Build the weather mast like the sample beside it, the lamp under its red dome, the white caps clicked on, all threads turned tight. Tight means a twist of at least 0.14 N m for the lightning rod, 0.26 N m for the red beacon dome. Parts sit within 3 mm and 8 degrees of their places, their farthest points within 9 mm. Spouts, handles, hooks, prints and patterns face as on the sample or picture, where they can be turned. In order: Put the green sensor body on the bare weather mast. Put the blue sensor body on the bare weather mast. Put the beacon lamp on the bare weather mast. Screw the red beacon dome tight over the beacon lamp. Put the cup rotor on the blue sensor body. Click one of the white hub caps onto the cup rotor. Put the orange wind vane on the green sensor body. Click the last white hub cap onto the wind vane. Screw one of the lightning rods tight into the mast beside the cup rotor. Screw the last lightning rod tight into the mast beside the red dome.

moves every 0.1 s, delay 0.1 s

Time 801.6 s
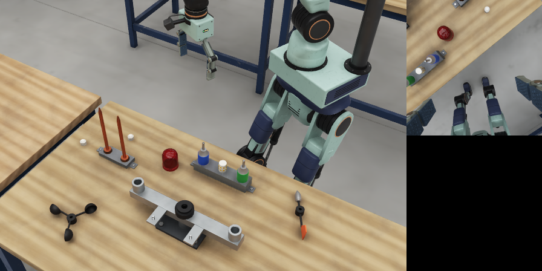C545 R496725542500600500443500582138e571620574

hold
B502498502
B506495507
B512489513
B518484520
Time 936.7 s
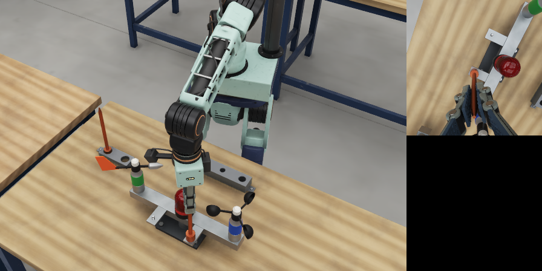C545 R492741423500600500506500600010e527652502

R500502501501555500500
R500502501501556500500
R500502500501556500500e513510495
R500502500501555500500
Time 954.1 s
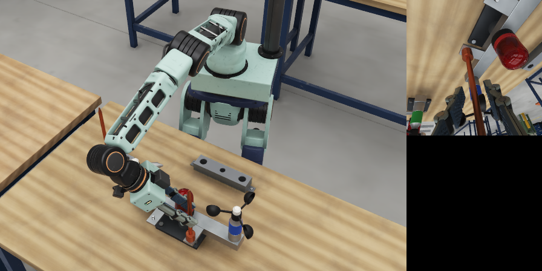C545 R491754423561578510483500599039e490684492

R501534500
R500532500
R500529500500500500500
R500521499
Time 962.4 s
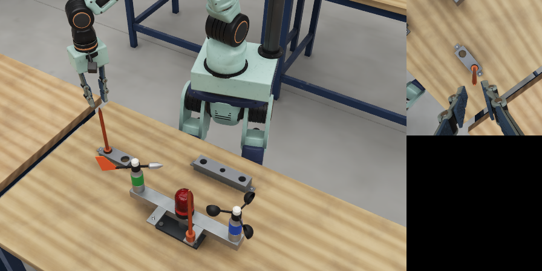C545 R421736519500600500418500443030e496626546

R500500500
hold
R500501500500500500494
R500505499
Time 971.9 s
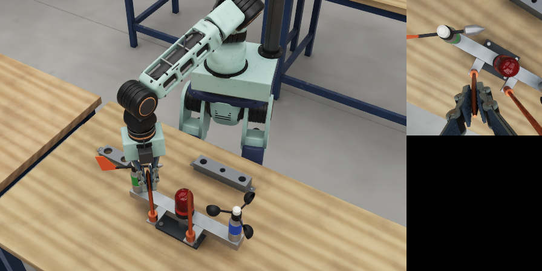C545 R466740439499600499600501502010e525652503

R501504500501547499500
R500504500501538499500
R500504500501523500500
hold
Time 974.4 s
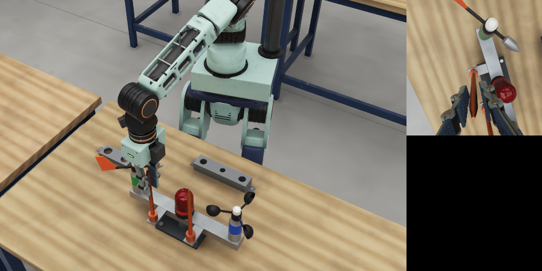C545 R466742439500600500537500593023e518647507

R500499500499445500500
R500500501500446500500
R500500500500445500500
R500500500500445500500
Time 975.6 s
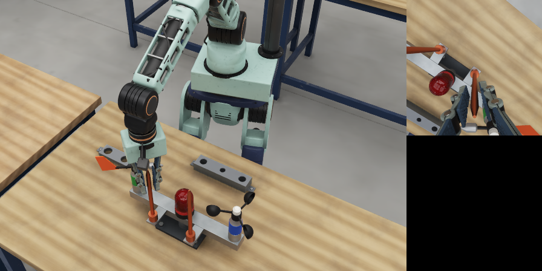C545 R466742439500600500415500447023e502642515

R500500500500445500500
R500500500499445500500
R500500500499445500500
R500500500500445501500
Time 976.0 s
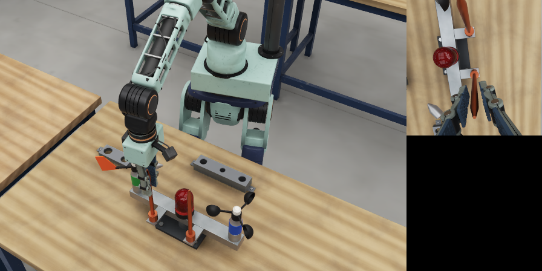C545 R466742439500600500482500402023e497642517

R500500500500445501500
R500500500500445500500e491501503
R500500500500445500500
R500500500500448500500
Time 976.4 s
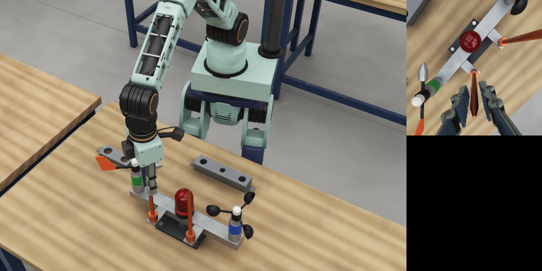C545 R466742439499600500561500421023e493642519

R500500500500455500500
R500500500500467500500
R500500500500483500500
hold
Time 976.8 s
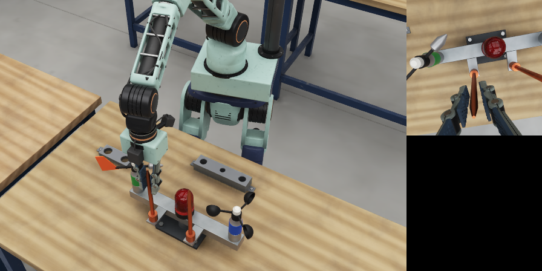C545 R466742439500600500592500460023e489643520

hold
R500500500500501500477
hold
hold
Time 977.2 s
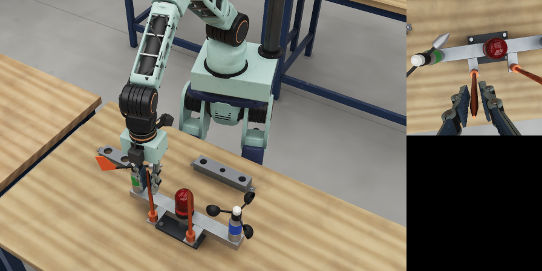C545 R466742439500600500592500460011e489643520

hold
hold
hold
R500500500500501500500
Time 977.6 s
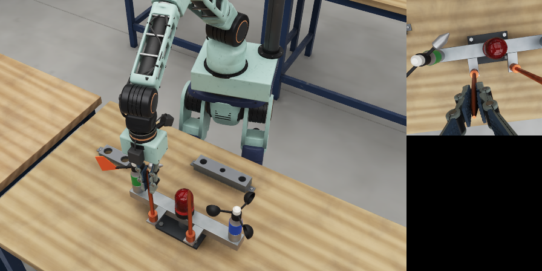C545 R466742439500600500592500460010e489643520

R500500500500512500500
R500500500500528500500
R500500500500542500500
R500500500500550500500
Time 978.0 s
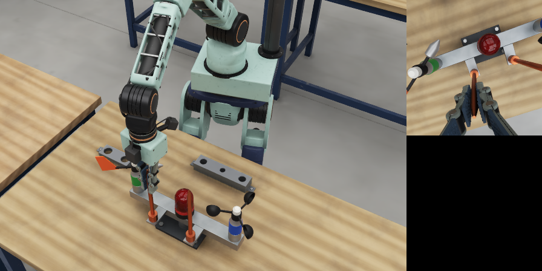C545 R466742439500600500570500429010e492642519

R500500500500553500500
R501500500500554500500
R501500500500555500500
R500500500500555500500
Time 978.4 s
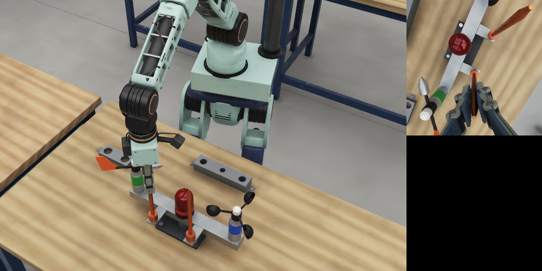C545 R466742439500600500495500400010e496642517

R500501500500555500500e514500494
R501501500500556500500
R501501500500555500500
R501501500500555500500
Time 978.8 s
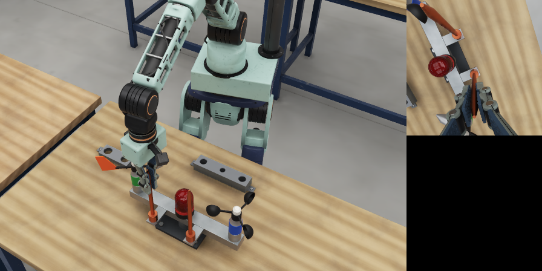C545 R466742439500600500422499437010e502642515

R501501500500555500500
R501501500500555499500
R501501500500555499500
R501501500501555499500
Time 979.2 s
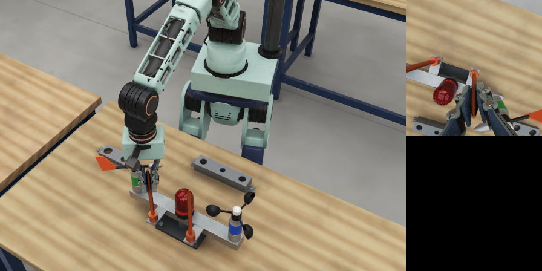C545 R466742439500600499401500515010e506642513

R501501500501555499500e514505492
R501501500501555500500
R501502500501555500500
R501502500500555500500
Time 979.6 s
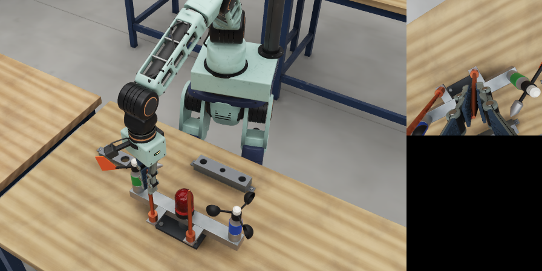C545 R466741439500600500445500584010e512644510

R501502500500555500500
R501502500500556499500
R501502500501555499500
R501502500501555500500
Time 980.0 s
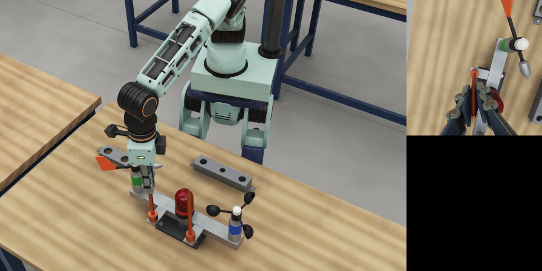C545 R466741439500600500525501597010e517646507

R501502500501555500500
R501502501501556500500e514509492
R501502501501556499500
R501503500501556500500
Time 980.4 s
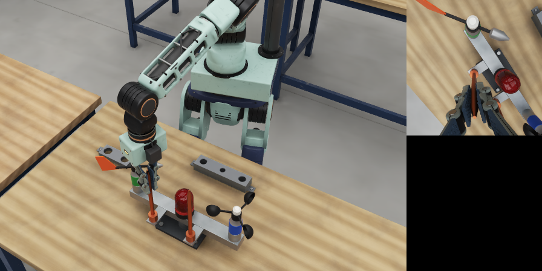C545 R466741439500600499589501546010e522650504

R501503500501555500500
R501503500501554499500
R500503501501548499500
R500503501501541500500e509510493
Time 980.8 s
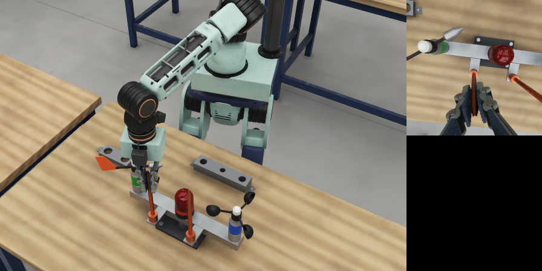C545 R466741439500600499595500469010e526653502

R501503500501526500500
hold
hold
R500500500500500500500
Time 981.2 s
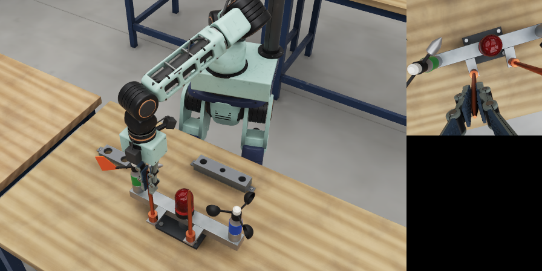C545 R466741439499600499585501448010e528655500

hold
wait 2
R500500500500500500512
hold
hold
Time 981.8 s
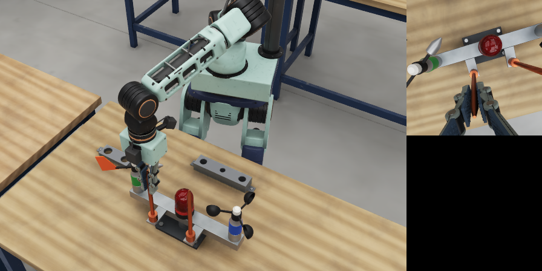C545 R466741439499600499585500448022e528655501

hold
hold
R500501500500490500500
R500502500500474500500
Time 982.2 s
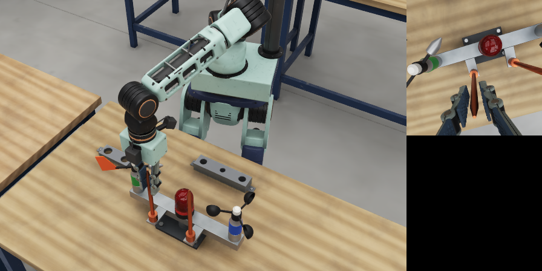C545 R466741439499600500588501453023e528654501

R500502501500461500500
R500501501500452500500
R501500500500446500500
R500499499499444500500
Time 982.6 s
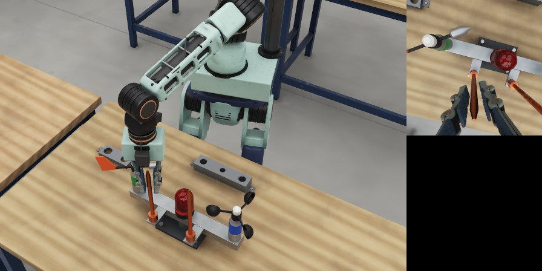C545 R466742439499600500598501520023e523651503

R500499500499445500500
R500500500500446500500e491494505
R500500500500445500500
R500500500500444500500
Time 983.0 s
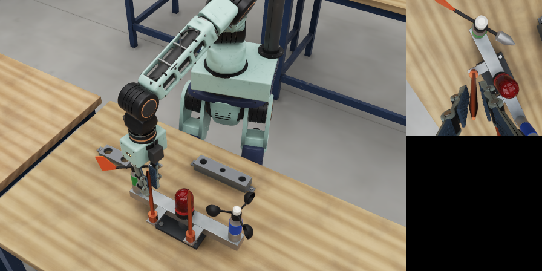C545 R466742439500600500550500587023e519647506

R499499501499446500500
R500499500499445500500
R500500500500445500500
R500500499500445500500
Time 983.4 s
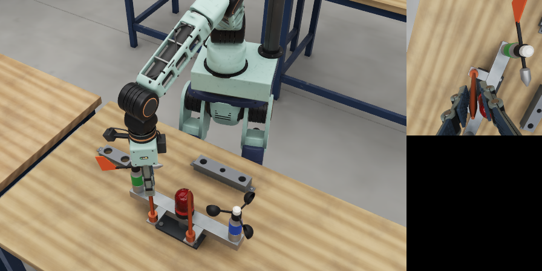C545 R466742439500600500469500595023e513645509

R500500500500446500500
R500500500499445500500
R500499500499445500500e492497505
R500500500500445500500
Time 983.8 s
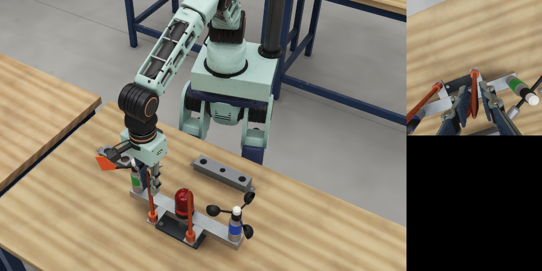C545 R466742439500600499409500541023e508643512

R501500500500445500500
R500500500500444500500
R499500500500445501500
R500500500500445501500
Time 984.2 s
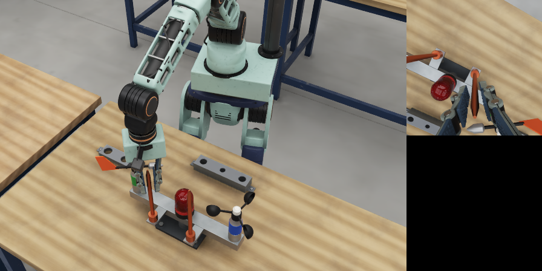C545 R466742439499600500408499460023e503642514

R500499500500445500500
R500499500500446500500
R500500500500445500500
R500501500500445500500
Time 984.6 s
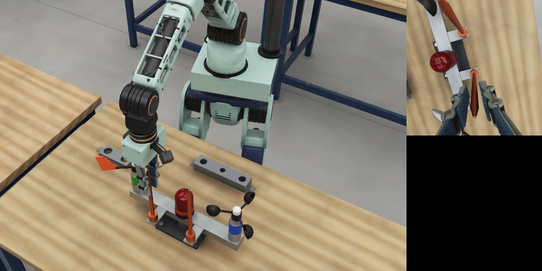C545 R466742439499600500468500405023e498642516

R500500500500445500500
R500500500500445500500
R500500500500444500500
R500500500500445500500
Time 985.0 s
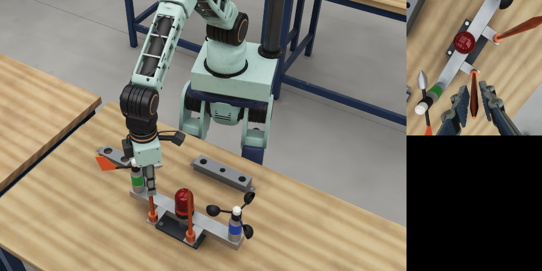C545 R466742439499600500550500413023e493642519

R500500500500450500500
R500500500500457500500e494501502
R500500500500472500500
R500500500500488500500
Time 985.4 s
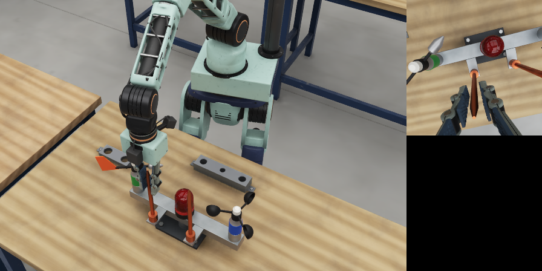C545 R466742439499600500591500458023e490643520

hold
R500500500
R500500500500500500477
hold
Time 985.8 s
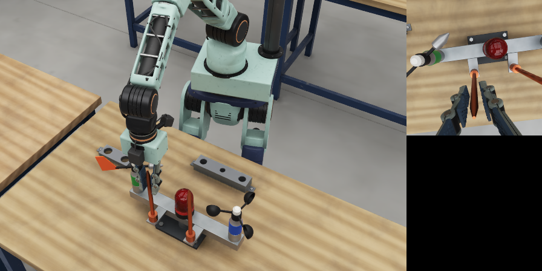C545 R466742439500600500592500460021e489643520

hold
hold
hold
hold
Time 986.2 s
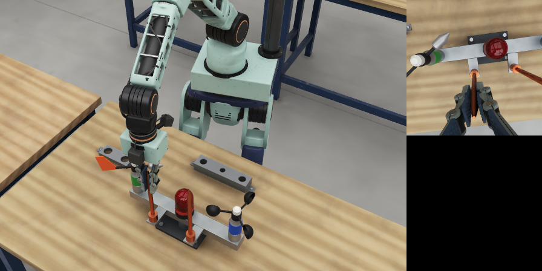C545 R466742439500600500592500460010e489643520

hold
R500500500500510500500
R500500500500525500500
R500500500500539500500
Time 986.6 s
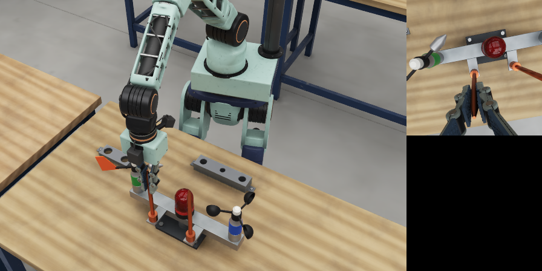C545 R466742439499600500583500445010e490642519

R500500500500549500500
R500500500500554500500
R500500500500554500500
R500500500500555500500
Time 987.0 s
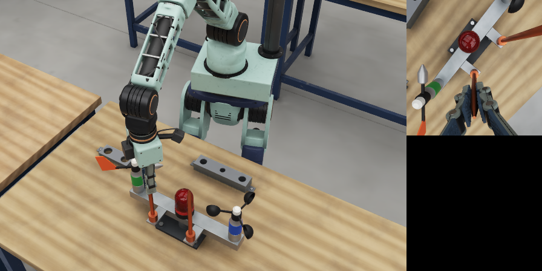C545 R466742439500600500520500402010e495642518

R500500500500555500500
R500500500500555500500
R500501500500555500500
R501501500500555500500
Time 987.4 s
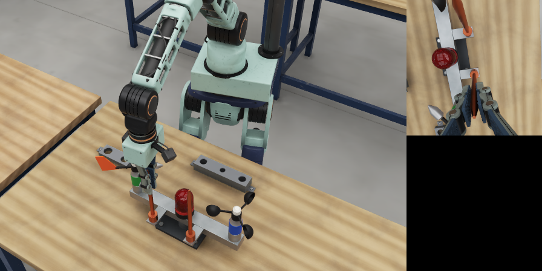C545 R466742439500600500441500419010e499642516

R501501500500556500500
R501501500500555500500e515502494
R501501500501555500500
R501501500501556500500
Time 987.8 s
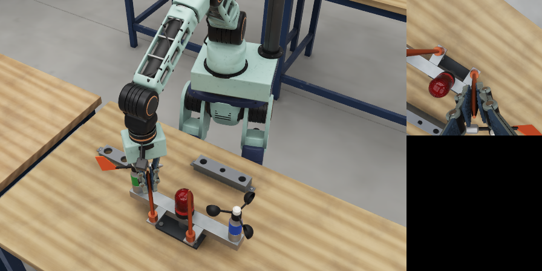C545 R466742439499600500401499490010e505643513

R501501501500555499500
R501501501500555499500
R501501500501555499500
R501502500501555500500
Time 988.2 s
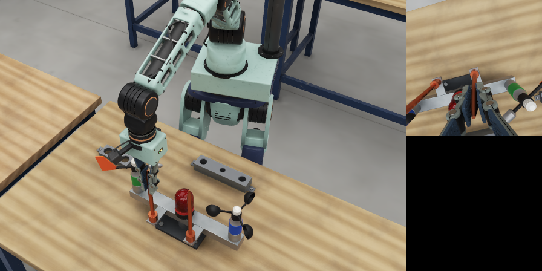C545 R466742439500600500426500567010e510644511

R501502501500556500500
R501502501500555500500e515505493
R501502500501554499500
R501502500501555499500
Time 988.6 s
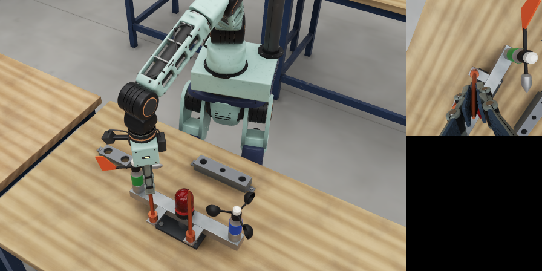C545 R466742439500600499501501600010e515646508

R501502500501555500500
R501502500501555500500
R501502500501555500500
R501502500501545500500
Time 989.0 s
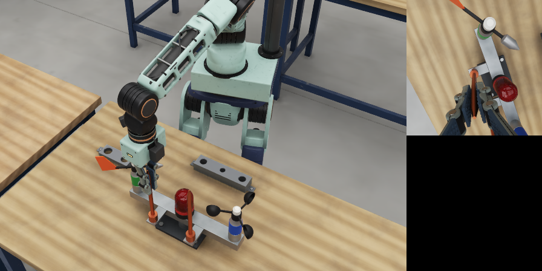C545 R466742439499600500575501567011e520649505

R501502500500530500500
R501502501500522499500
R500502501500519499500
R500502501501518500500
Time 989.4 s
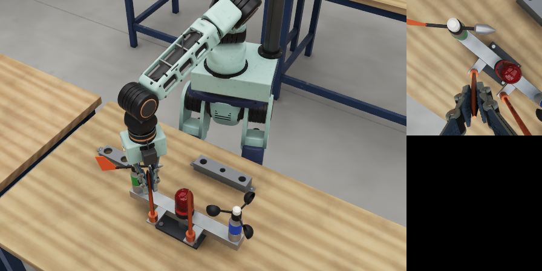C545 R466742439500600499594501534011e522650504

R501502501501518500500e507506495
R501502501501519500500
R500502501501518499500
R500502501501518499500
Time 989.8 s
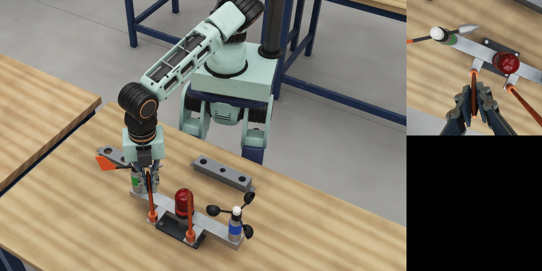C545 R466742439500600500600500507011e524652502

R501502501500518500500
R501502501500518500500
R501502501501519499500
R501502501501524499500
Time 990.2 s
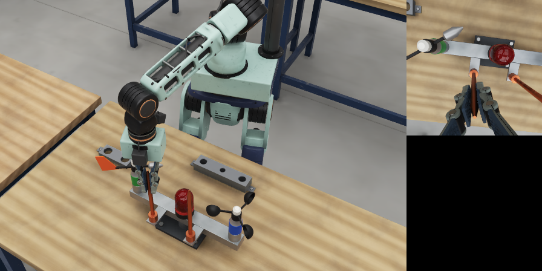C545 R466742439499600499598500478011e526653502

R501503501501530500500
R501503501501525500500
R501502501501512499500
hold
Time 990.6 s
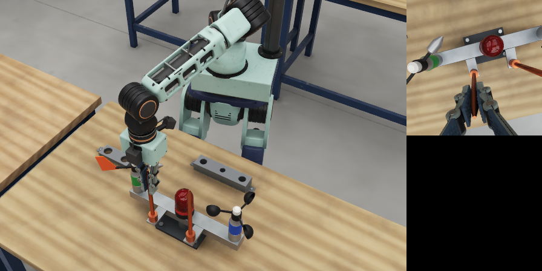C545 R466742439499600500585500448011e528655500

hold
R501502501500500500528
hold
hold
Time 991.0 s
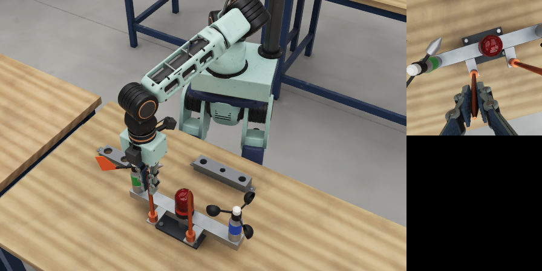C545 R466742439499600500585500448021e528655501

hold
R499500500
hold
R500500500500499500500
R500500500499496500500
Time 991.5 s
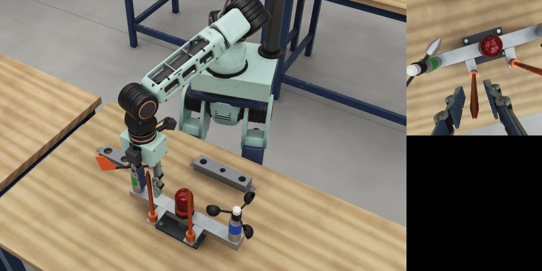C545 R466742439499600500585500448039e528655500

R500500500498492501500
R500500500496486503500
R500501500495480503500
R501500501494476503500
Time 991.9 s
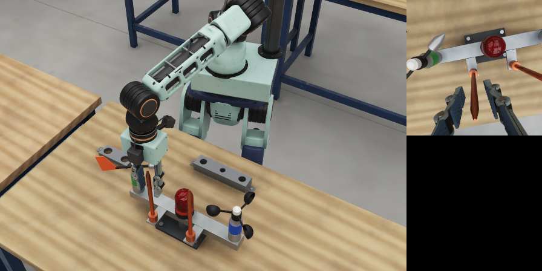C545 R466742439497600495593501463039e529651504

R500500501493475502500
R500500501492474501500
R500500500492474500500e490486513
R500500500492474500500
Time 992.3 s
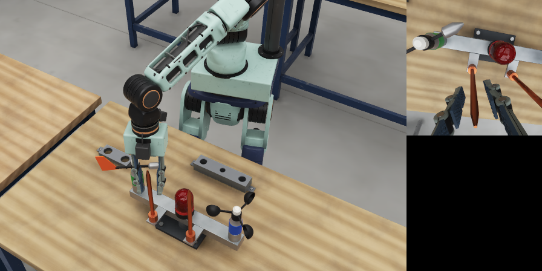C545 R466743439499599484600501500039e526644510

R500500500492474499500
R500500500493474498500
R499500500493474497500
R500500500493474496500
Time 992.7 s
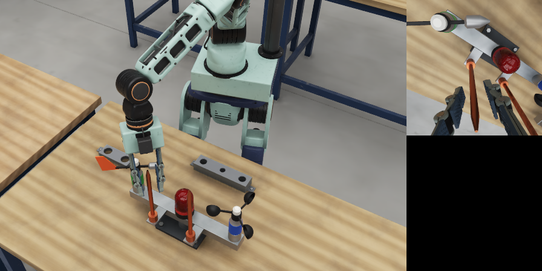C545 R466743440509596475592501539039e517641514

R499500500493475496500
R499501500494475496500
R500501500495475495500
R500501500495475494500
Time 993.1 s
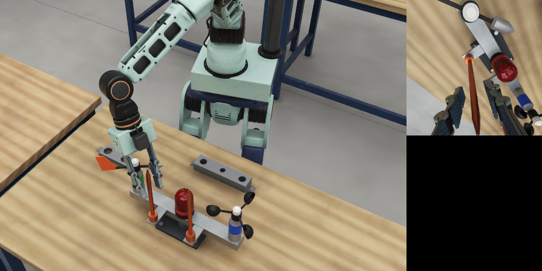C545 R466743440525593473571501571039e506643513

R499501500495476494500
R499502499496476494500
R499503499497476493500
R499504500498477493500
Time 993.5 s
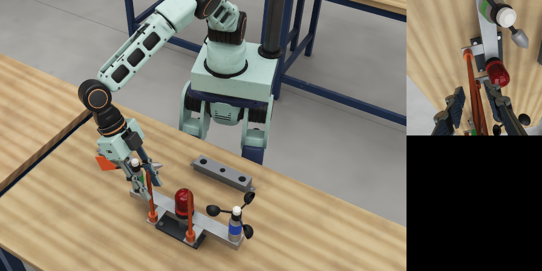C545 R465744439543588480540501592039e495651508

R499505500498477493500
R499506500499477493500
R499509499499478493500
R499514499500478493500
